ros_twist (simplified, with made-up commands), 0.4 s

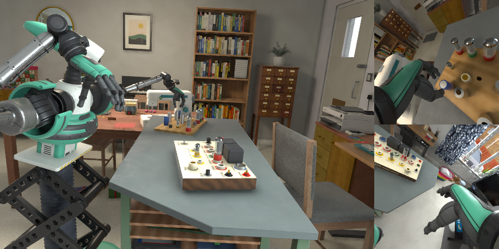R 341 -327 290, 1 0 -100, 100 0 1, 96, tips 15 -12 123, 21 106 124, 4 106 125, -13 107 122, -28 104 102. L 366 778 104, 0 -1 -100, -65 -76 0, 36, tips 15 -21 124, 24 -72 125, 6 -73 126, -10 -40 66, -22 -39 59. Base. Camera 684 -1038 433, -13 96 -24, 99 15 5

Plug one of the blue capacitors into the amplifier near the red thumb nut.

right_twist: {linear: {x: 0.000, y: 0.000, z: 0.000}, angular: {x: 0.00, y: 0.00, z: 0.00}}
right_gripper: {position: 0.096}
right_thumb: {thumb_x: 0.000, thumb_y: 0.000, thumb_z: 0.000}
right_index: {index_x: 0.000, index_y: 0.000, index_z: 0.000}
right_middle: {middle_x: 0.000, middle_y: 0.000, middle_z: 0.000}
right_ring: {ring_x: 0.000, ring_y: 0.000, ring_z: 0.000}
right_little: {little_x: 0.000, little_y: 0.000, little_z: 0.000}
left_twist: {linear: {x: -0.001, y: 0.002, z: -0.017}, angular: {x: 0.00, y: 0.00, z: 0.00}}
left_gripper: {position: 0.036}
left_thumb: {thumb_x: 0.000, thumb_y: 0.000, thumb_z: 0.000}
left_index: {index_x: 0.000, index_y: 0.000, index_z: 0.000}
left_middle: {middle_x: 0.000, middle_y: 0.000, middle_z: 0.000}
left_ring: {ring_x: 0.000, ring_y: 0.000, ring_z: 0.000}
left_little: {little_x: 0.000, little_y: 0.000, little_z: 0.000}
cmd_vel: {linear: {x: 0.000, y: 0.000}, angular: {z: 0.000}}
